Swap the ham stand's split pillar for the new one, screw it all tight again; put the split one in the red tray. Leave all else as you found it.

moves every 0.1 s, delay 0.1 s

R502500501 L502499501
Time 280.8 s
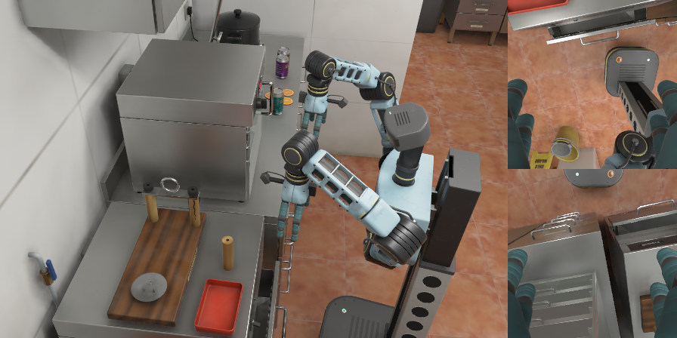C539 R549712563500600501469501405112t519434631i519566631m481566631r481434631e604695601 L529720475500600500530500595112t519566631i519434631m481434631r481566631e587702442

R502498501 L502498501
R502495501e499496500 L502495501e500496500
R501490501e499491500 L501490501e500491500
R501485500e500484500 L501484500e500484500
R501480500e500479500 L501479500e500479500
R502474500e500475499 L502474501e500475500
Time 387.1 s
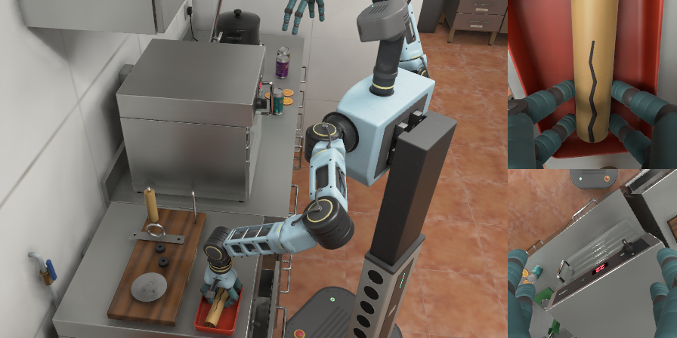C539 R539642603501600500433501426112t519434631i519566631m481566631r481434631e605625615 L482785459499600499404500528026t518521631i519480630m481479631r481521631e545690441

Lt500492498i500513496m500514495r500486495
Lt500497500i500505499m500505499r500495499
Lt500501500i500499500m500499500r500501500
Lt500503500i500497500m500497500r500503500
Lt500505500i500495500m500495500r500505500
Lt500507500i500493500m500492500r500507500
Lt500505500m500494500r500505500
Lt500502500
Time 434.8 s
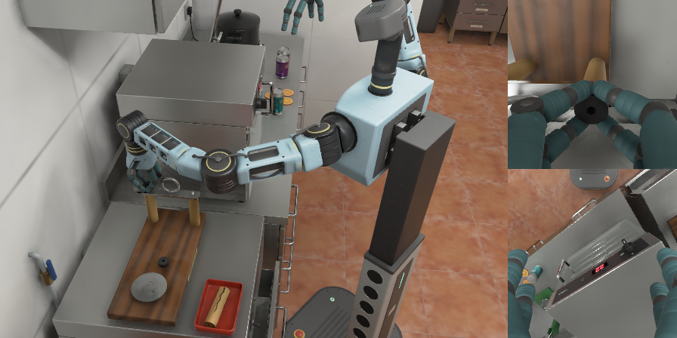C539 R539642603501600500433501426112t519434631i519566631m481566631r481434631e605625615 L422745533506600499407506535000t519507630i519493630m481489631r481512631e483696492

L504498500505575499500
L503498500506575499500
L503498500506576499500t499494498i500510496r500488495
L503498500506576499500
L503498500505576499500
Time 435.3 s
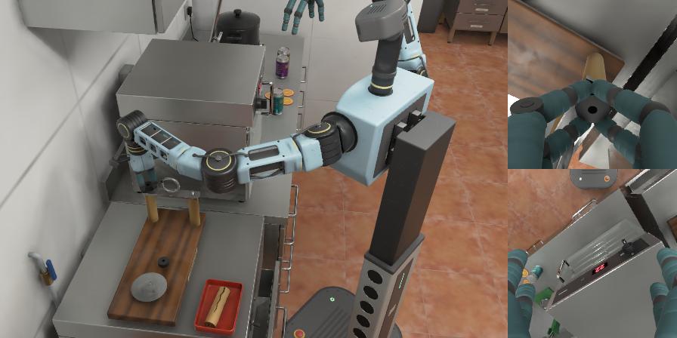C539 R539642603501600500433501426112t519434631i519566631m481566631r481434631e605625615 L422745533507600499484502599000t519506630i519493630m481492630r481509630e483696492

L503498500505576499500
L503498500505576499500
L503498500505575499500
L503498499505575499500
L503498499505575499500
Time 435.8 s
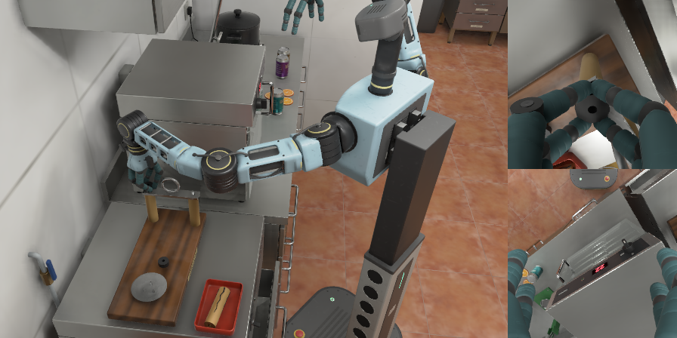C539 R539642603501600500433501426112t519434631i519566631m481566631r481434631e605625615 L422745533506600499578496563000t519506630i519492630m481492630r481509630e483695491

L503498499505576499500
L503498499505572499500
L503498499504553499500
hold
hold
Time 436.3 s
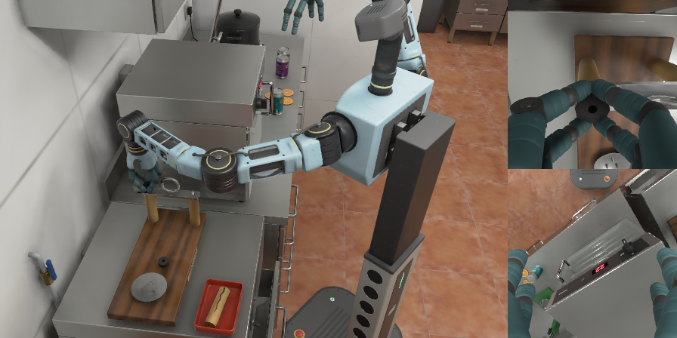C539 R539642603501600500433501426112t519434631i519566631m481566631r481434631e605625615 L422745533507600500598493482000t519506630i519492630m481492630r481509630e483695491

hold
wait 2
L503497500t499496498i500510496m500508497r500491496
L503496500t499502500i500502499m500501499r500498499
L503493499500497500500t499510501i500493501m500493501r500506501
L503490499499493500500t499512501i500490501m500490501r500509501
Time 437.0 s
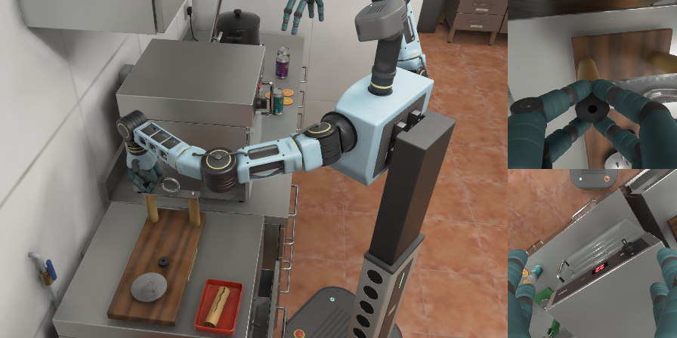C539 R539642603501600500433501426112t519434631i519566631m481566631r481434631e605625615 L422745533507600500598493480006t519511630i519489631m481489630r481511630e483695491

L502487500498481501500t499511501i500490500m500490501r500510501
L502489500497468501500i500492500m500492501r500508501
L501493500497451501500t500502500i500496500m500497500r500503500
L501496500496437500500t500499500i500499500m500500501
L501498500496429500500t500499500i500501500m500501500r500499500
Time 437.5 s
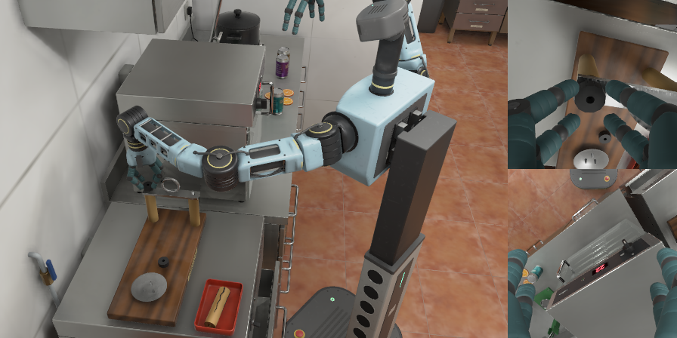C539 R539642603501600500433501426112t519434631i519566631m481566631r481434631e605625615 L422741533507600499596494527023t518519631i519480631m481481631r481519631e483694492

L502498500495425500500i500502500
L503499500495424501500
L503499500494424501500
L502499500494423501500
L502499500495423501500
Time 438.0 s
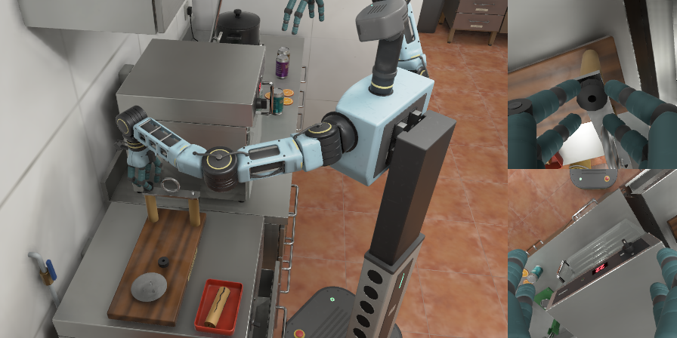C539 R539642603501600500433501426112t519434631i519566631m481566631r481434631e605625615 L423741533507600499525499597020t518518631i519482631m481482631r481518631e483695492

L501499500495423501500e500499501
L502499500495424501500
L502499500495424501500
L502498500495424501500
L502499500495423500500
